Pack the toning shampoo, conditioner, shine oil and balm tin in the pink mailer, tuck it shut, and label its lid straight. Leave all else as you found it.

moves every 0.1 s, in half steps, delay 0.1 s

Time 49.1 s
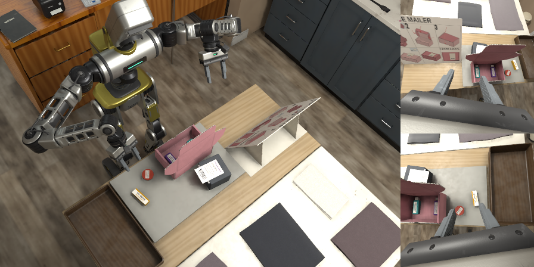C560 R463827396535590472437500422053e375799410 L544787483524582448409500458060e563784561

R509602463505504506500
R509602461505504506500e514526499
R509598463505504506500e520524498
R509590465505504506500
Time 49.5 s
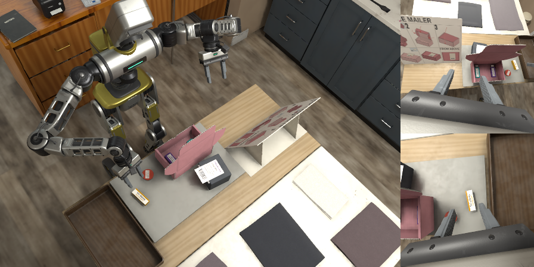C560 R465850388529593475435500424053e378805410 L544787483524582448409500458060e563784561

R506568474505504506500
R503542484
R503520492
hold
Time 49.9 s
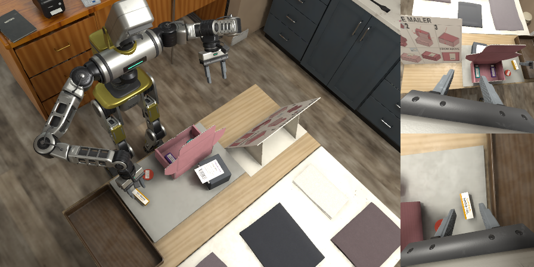C560 R466860384525594478433500425053e381809409 L544787483524582448409500458060e563784561

hold
hold
R502508502
R504522502
R506544502
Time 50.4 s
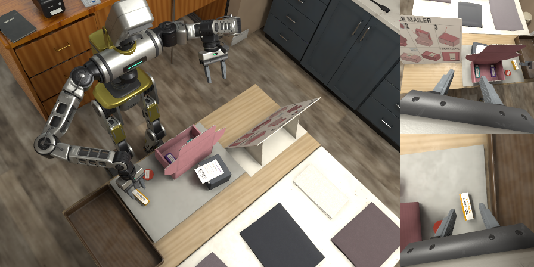C560 R466862384526594477433500425053e381809409 L544787483524582448409500458060e563784561

R506558502
R504560502
R502550502
R500534500
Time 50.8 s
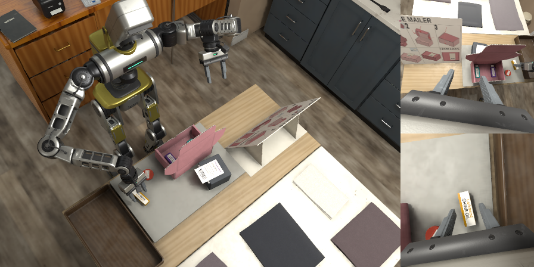C560 R467875385526594477433500425053e383814410 L544787483524582448409500458060e563784561

R498522500
R500512500
hold
hold
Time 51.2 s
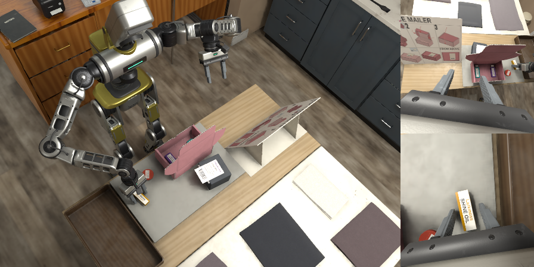C560 R467878385526594477433500425053e383816411 L544787483524582448409500458060e563784561

R500498500500500500460
R500498500500500500460
R500500500500500500460
R498500500500500500490
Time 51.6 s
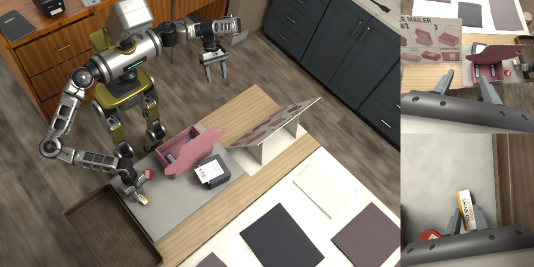C560 R467878385526594477433500425027e383816411 L544787483524582448409500458060e563784561

R498498500500500500490
R500490500500500500490
R500480500
R500462500
R500450500
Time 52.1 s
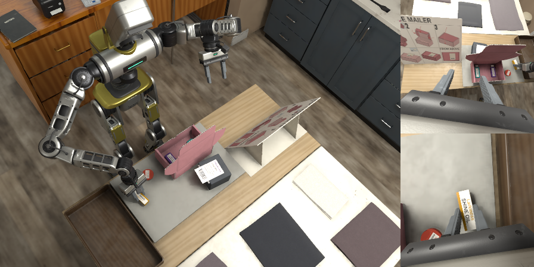C560 R467875385526594477433500425027e382814410 L544787483524582448409500458060e563784561

R502456500
R500474500
R500488500
R500496500
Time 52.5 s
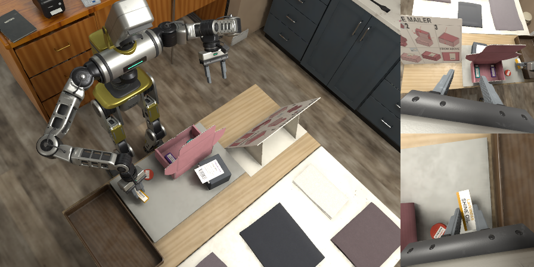C560 R467867385526594477433500425027e382812410 L544787483524582448409500458060e563784561

hold
hold
R500492500500494500500
R498482500500486500500
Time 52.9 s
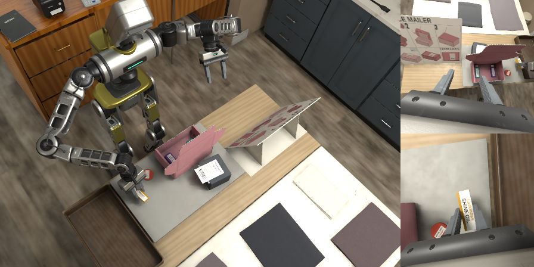C560 R467866385526594478435500424027e382812410 L544787483524582448409500458060e563784561

R500468504500476500500
R503458514500470500500
R511458533502466500500
R522460550502464502500
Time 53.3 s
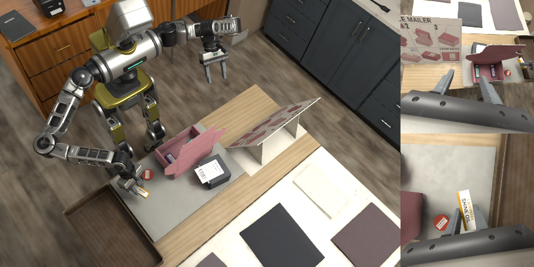C560 R468859387530594483449500414027e380809410 L544787483524582448409500458060e563784561

R529460561500464500500
R533462567500464500500e519486490
R532464569500464500500e523490490
R530464569500464500500e529492490
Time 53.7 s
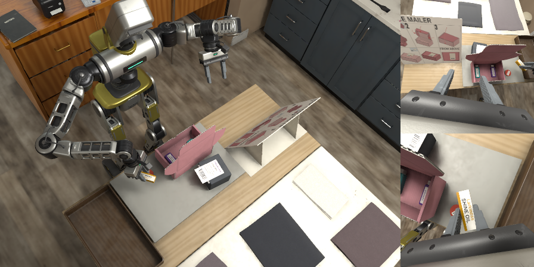C560 R475850402533594492478500402027e385806407 L544787483524582448409500458060e563784561

R533464567502464500500e535496491
R533468565500464500500
R537476565500464500500
R541484564500464500500
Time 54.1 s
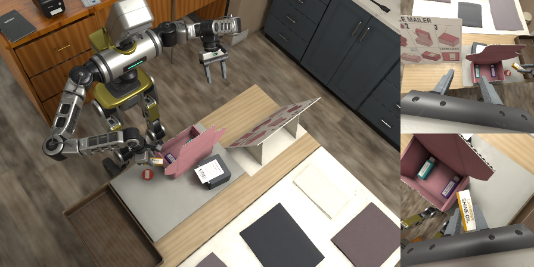C560 R482843417534594502505500400027e394806405 L544787483524582448409500458060e563784561

R543494562500464500500
R547502560502464498500
R551510558502464498500
R553518557500464500500
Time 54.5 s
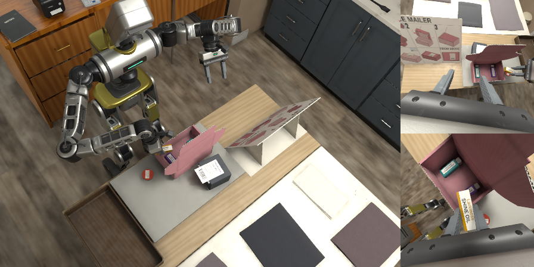C560 R491843429533594511529500404027e403807405 L544787483524582448409500458060e563784561

R555524557498466500500
R556528555500466498500
R550536548500468498500
R543544540500474500500
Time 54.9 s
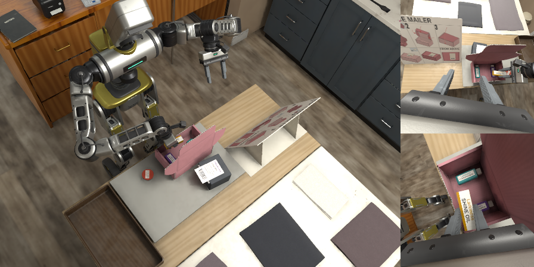C560 R505850442528594519556500417027e422811408 L544787483524582448409500458060e563784561

R530558529500482500500
R517568517500488500500
R505574506
R502576502
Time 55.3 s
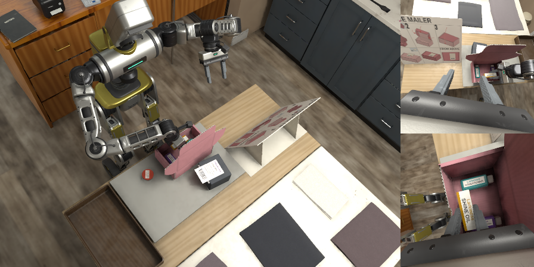C560 R509864446526594522564500423027e426818412 L544787483524582448409500458060e563784561

R500566500
R500552500
R500534500
R500522500500500500510
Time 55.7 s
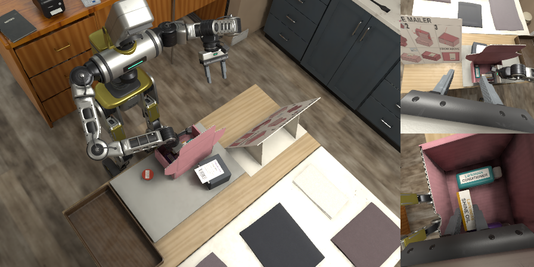C560 R509875447526594522564500423027e426822414 L544787483524582448409500458060e563784561

R500510500500500500507
hold
hold
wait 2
R500484498
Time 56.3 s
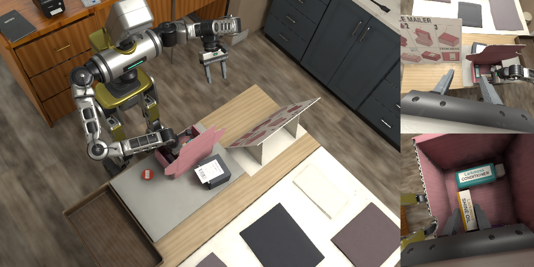C560 R509877447526594522564500423034e426824414 L544787483524582448409500458060e563784561

R500464498
R502436498
R502414496
R495408490502502498500
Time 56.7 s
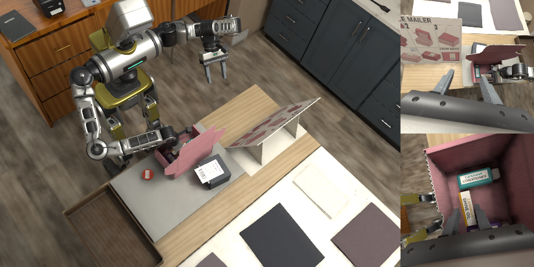C560 R509869446526594522564500423034e426820413 L544787483524582448409500458060e563784561

R482418478504504496503
R459442460508506495500
R438468445511508493517
R423488439509508493500
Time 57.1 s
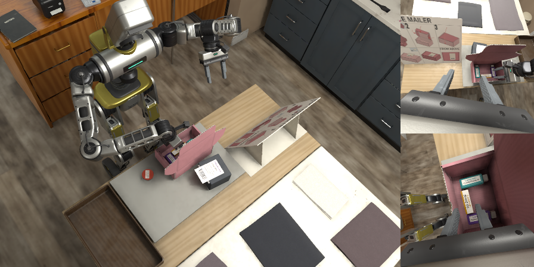C560 R503851440530592525561501421051e415813407 L544787483524582448409500458060e563784561

R417500439505508492520
R415510437503508492500
R419518437501508494504
R431530434501508494500
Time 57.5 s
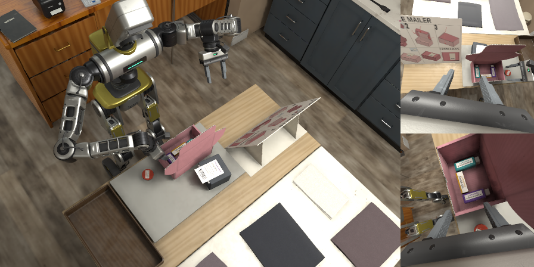C560 R485852426537589526556500417078e390812408 L544787483524582448409499458060e563784561

R445540433502510494500
R463538445504510494500
R477526462502506496500
R489512483
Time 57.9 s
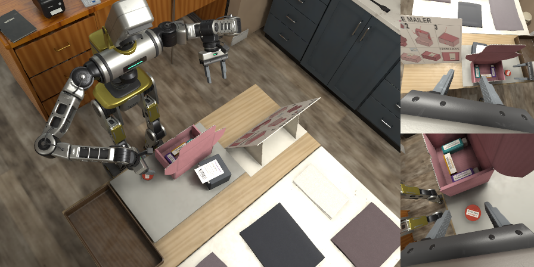C560 R474859413543587525550500413078e379812411 L544787483524582448409500458060e563784561

R498504496500502500500
hold
R500500500
R500502500
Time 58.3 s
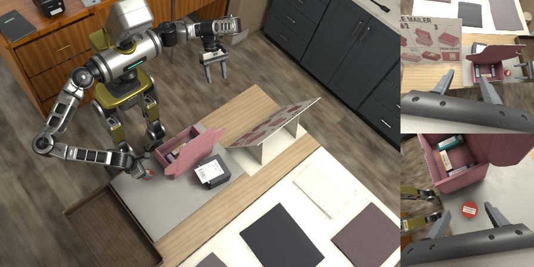C560 R473860412544587524549500413078e378812411 L544787483524582448409500458060e563784561

R500510500
R502524500
R502544500
R502558500
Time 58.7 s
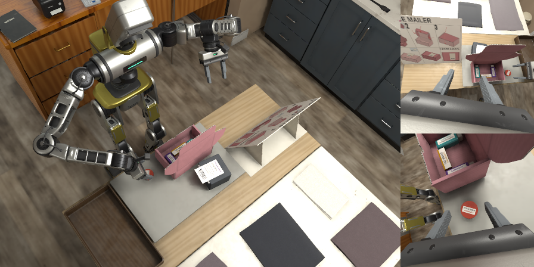C560 R474866412543587524549500413078e379814412 L544787483524582448409500458060e563784561

R502558500
R500550500
R500536500
R500522498500500500500
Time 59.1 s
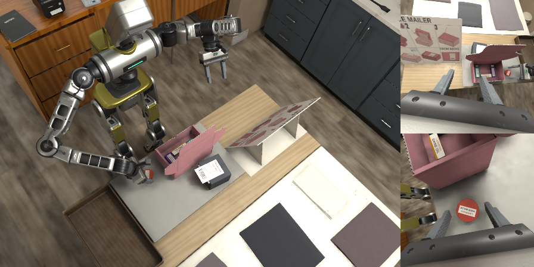C560 R474876412543587524549500413078e380818413 L544787483524582448409500458060e563784561

R500510500
hold
R500500500
R500500500500500500460
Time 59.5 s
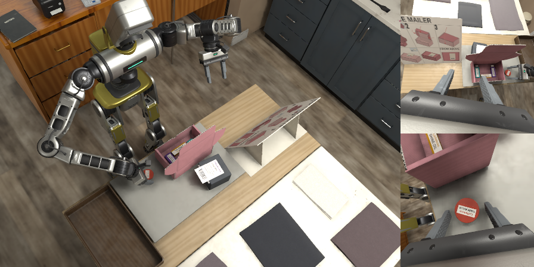C560 R474878412543587525549500413078e380818413 L544787483524582448409500458060e563784561

R500500500500500500460
R500500500500500500460
R500500500500500500490
R500498500500500500490
R500490500500500500490e501488494
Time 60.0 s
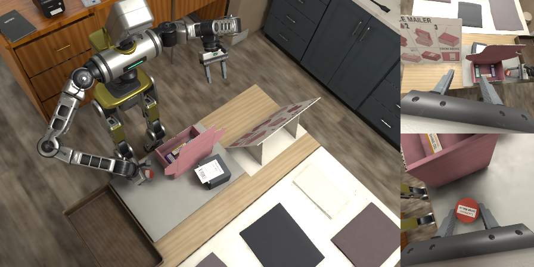C560 R474878412543587525549500413052e380818413 L544787483524582448409500458060e563784561

R500478498e499486494
R500462500
R500452500
R500458500
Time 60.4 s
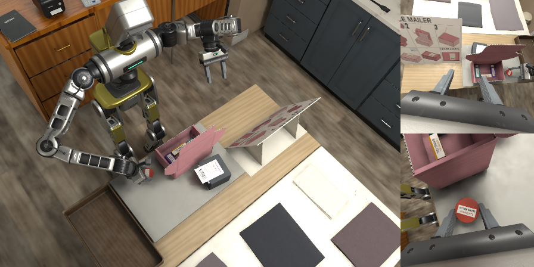C560 R474872412543587525549500413052e379815412 L544787483524582448409500458060e563784561

R500472500
R500486500
hold
hold
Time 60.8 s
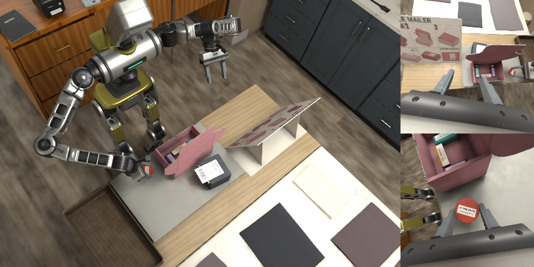C560 R474866412543587525549500413052e379814411 L544787483524582448409500458060e563784561

R500478498500506500500
R500452498500514500500
R514434505500522500500
R531428517500528500500
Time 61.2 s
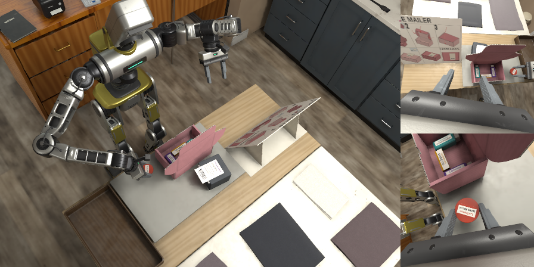C560 R474860412545587521543500410052e378811411 L544787483524582448409500458060e563784561

R557436533500534500500
R576452547500534500500
R586468553500534500500
R588480552500534500500
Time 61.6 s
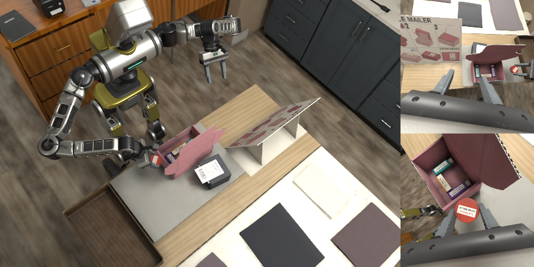C560 R485848418548587511523500403052e387811408 L544787483524582448409500458060e563784561

R590496548500534498500
R591510544500532498500
R587526539500530500500e601516515
R580538533500526500500
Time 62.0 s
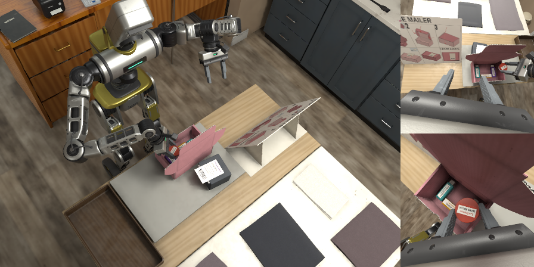C560 R507847430550587497495500400052e416815408 L544787483524582448409500458060e563784561

R558554525500520498500
R537568517500512498500
R518578505500506500500
R504582500
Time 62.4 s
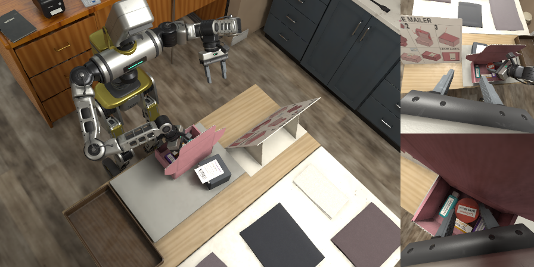C560 R518858434549586491483500401052e425820412 L544787483524582448409500458060e563784561

R498574500
R498560502
R498540502
R500522500500500500510
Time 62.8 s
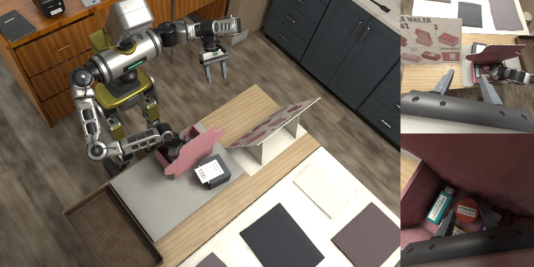C560 R519874435549587491482500402052e424827415 L544787483524582448409500458060e563784561

R500510500500500500508
hold
hold
hold
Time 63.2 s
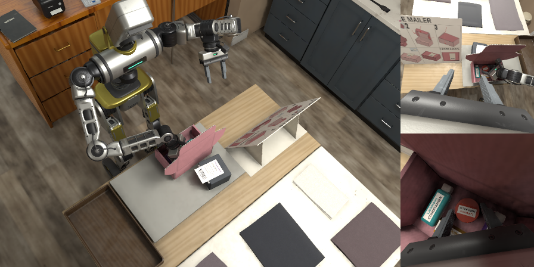C560 R519877435549587491482500402060e424828416 L544787483524582448409500458060e563784561

hold
R498486500 L500504496502504500500
R498466500 L501508490504510500500
R498438500 L503516482508518503500
R496416502 L504524474512526503500
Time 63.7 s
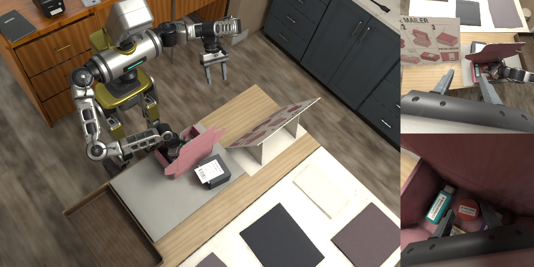C560 R519869435549587491482500402060e424826415 L545789481519584449406500465060e563785560

R488412505502494502500 L505528470512532503500
R478420504502490504500 L505528468512532503497
R462436503499482508500 L505528468514532501500
R450454504499474512500 L505528470514532501494
